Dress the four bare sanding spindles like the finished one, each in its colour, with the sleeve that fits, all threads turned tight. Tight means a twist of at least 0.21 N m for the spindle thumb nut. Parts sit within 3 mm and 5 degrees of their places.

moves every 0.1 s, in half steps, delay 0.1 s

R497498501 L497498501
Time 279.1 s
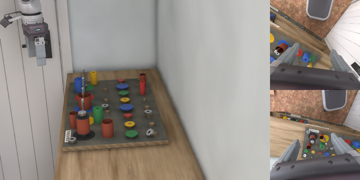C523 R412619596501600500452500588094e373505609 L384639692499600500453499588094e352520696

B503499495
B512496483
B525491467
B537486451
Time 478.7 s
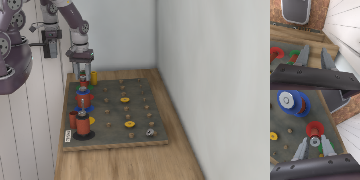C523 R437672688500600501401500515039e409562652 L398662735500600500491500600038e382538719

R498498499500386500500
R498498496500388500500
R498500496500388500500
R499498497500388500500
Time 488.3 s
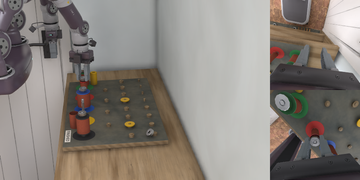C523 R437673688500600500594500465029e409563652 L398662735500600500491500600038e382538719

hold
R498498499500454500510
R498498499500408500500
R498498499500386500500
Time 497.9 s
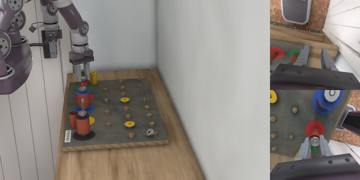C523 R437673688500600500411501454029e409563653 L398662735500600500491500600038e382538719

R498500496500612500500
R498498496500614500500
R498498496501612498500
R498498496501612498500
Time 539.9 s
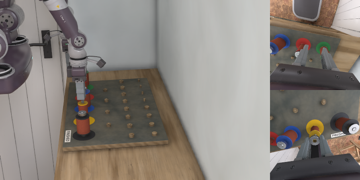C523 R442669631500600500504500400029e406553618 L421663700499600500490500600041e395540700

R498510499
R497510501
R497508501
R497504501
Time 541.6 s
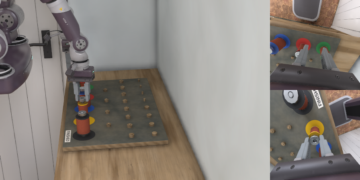C523 R443672631500600500403500525029e409555619 L421663700499600500490500600041e395540700

R501500498500622500500e498502499
R501500498500620500500
R499500497500616500500
R499500497500588500500
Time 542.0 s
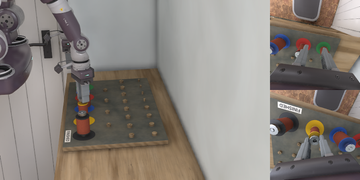C523 R444672631500600500457500590029e409555619 L421663700499600500490500600041e395541700

R498500499500558500500
R498500499500544500500
R498500499500540500500
R498500499498540499500
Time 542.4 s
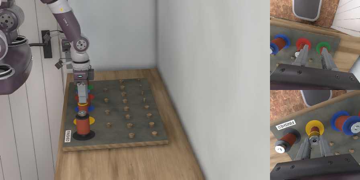C523 R444672630500600501506499600029e410555619 L421663700500600500490500600041e395541700

R498500499498546499500
R497500498500572500500
R497500498500602500500
R495500497500618500500
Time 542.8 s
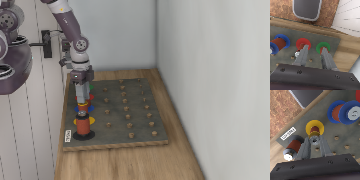C523 R444672630500600500543500590029e410555618 L421663700500600500490500600041e395541700

R494500499501622498500e495502497
R494500499500622500500 Le504500498
R493500500500620500500e496500500
R495500501500620500500
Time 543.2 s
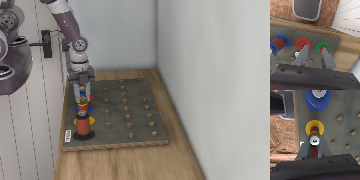C523 R443672629500600500597500526029e409555618 L421663700499600500490500600041e394541700

R494500503500622500500
R494500503500620500500
R495500504500614500500
R496500502500574500500
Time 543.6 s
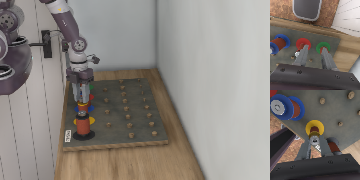C523 R443672629500600500582500443029e409555618 L421663700500600500490500600041e394541700

R496500502500528500500
hold
hold
R501500503500454500510
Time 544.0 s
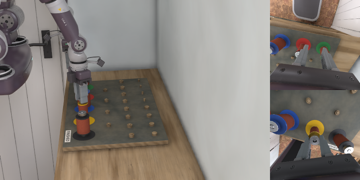C523 R442672630500600500559500419029e409555618 L421663700499600500490500600041e394541700

R504500505500408500500
R504498505500386500500
R501498503500388500500e497504498 Le502500501
R497498501500388500500
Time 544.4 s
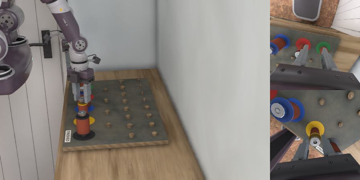C523 R443672630501600500591500460039e409555619 L421663700500600500490500600041e394541700

R498498499502386501500
R498498499502386501500
R498500499500386500500
R500498500500388500500
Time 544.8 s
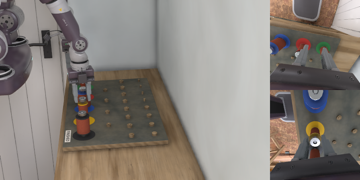C523 R443672630500600500592500539039e409555619 L421663700500600500490500600041e394541700

R500498500500388500500
R498498499500386500500
R496500500500386500500
R497500501500388500500
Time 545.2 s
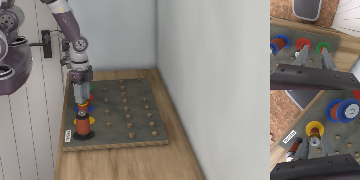C523 R443672630500600500535500594039e409555619 L421663700499600500490500600041e395541700

R498500499500386500500e495504497 Le502500501
R498498499500388500500
R498498499500386500500
R498498499500386500500
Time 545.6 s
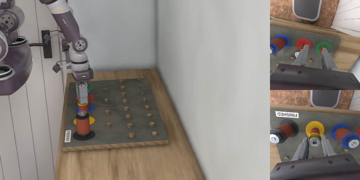C523 R443672631501600500456500590039e409556619 L421663700499600500490500600041e395541700

R498498499500388500500
R498498499500390500500
R497498501500388500500
R497498501500386500500
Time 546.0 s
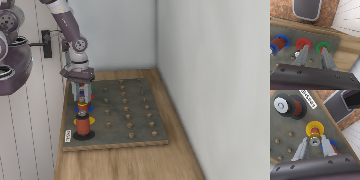C523 R443672630500600500404500530039e409555619 L421663700499600500490500600041e395541700

R500498500500386500500
R498500499500386500500
R498500499500386500500
R498500499500386500500
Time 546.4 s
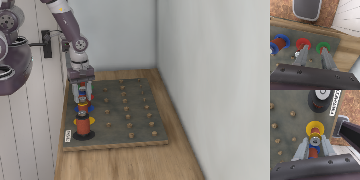C523 R443672631500600500413500451039e409555619 L421663700500600500490500600041e395541700

R498498499500388500500
R497498501500386500500
R497498501500402500481
R498498499501480498500
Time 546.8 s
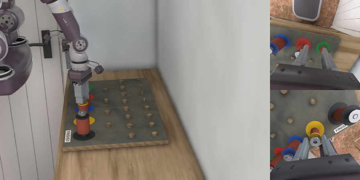C523 R443672631500600500477500403039e410555619 L421663700499600500490500600041e395541700

R498498499501568498500
R499498502500614500500
R500498500500622500500
R500498500500622500500
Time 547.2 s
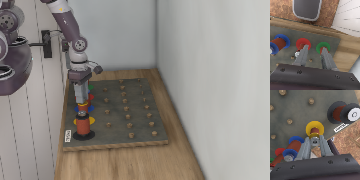C523 R443672630500600500454500411029e410555619 L421663700500600500490500600041e395541700

R500498500500624500500
R500498500501622498500
R498498499500622500500
R498498499500622500500
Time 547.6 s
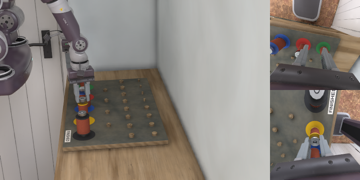C523 R443672630500600500402500479029e410555619 L421663700500600500490500600041e395541700

R498498499500622500500
R497498501500622500500
R497498501500622500500
R497498501500620500500
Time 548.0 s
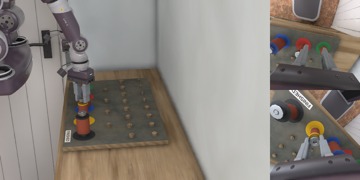C523 R443672630500600500422500563029e410555619 L421663700499600500490500600041e395541700

R497498501500622500500
R497498501500622500500
R497498501500622500500
R497498501500622500500
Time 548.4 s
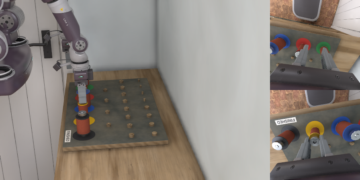C523 R443673630500600500487500599029e411554619 L421663700499600500490500600041e395541700

R497498501500622500500
R497498501500624500500
R496498502500622500500
R496498502500620500500
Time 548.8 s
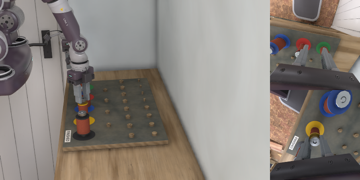C523 R443673630501600501576499565029e411554619 L421663700499600500490500600041e395541700

R498498503500622500500
R498498503500622500500
R498498503500622500500
R499498502500622500500
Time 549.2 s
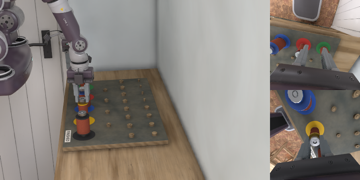C523 R443673630501600500599499484029e411554619 L421663700500600500490500600041e395541700

R499498502500614500500
R499498502500576500500
hold
hold
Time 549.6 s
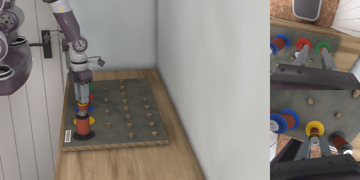C523 R443673630500600500561500421029e411554619 L421663700500600500490500600041e395541700

hold
R499498502500454500510
R499498502500410500500
R499498502502388501500
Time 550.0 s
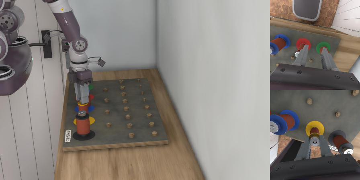C523 R443673630500600500561500421029e411554620 L421663700500600500490500600041e395541700

R497500501502384501500
R498500499500386500500
R498498499500386500500
R498498499500388500500
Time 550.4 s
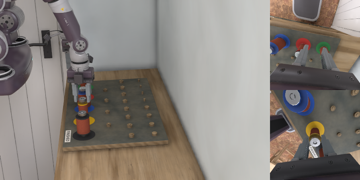C523 R443673631500600500600500499039e412554620 L421663700499600500490500600041e395541700

R498498499500386500500
R497498501502388501500
R497498501502386501500
R498500499500386500500
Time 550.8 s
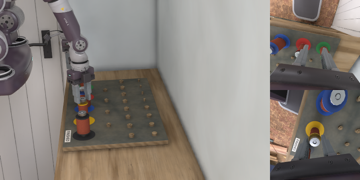C523 R443673631500600500570500572039e412554620 L421663700499600500490500600041e395541700

R498500499500388500500
R498498499500386500500
R498498499500386500500
R498498499500388500500e496500500
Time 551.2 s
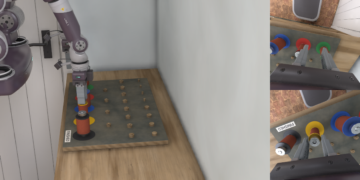C523 R443673631500600500494500600039e412554620 L421663700499600500490500600041e395541700

R497498501500388500500
R497498501500388500500
R498498499500386500500
R498500499500388500500
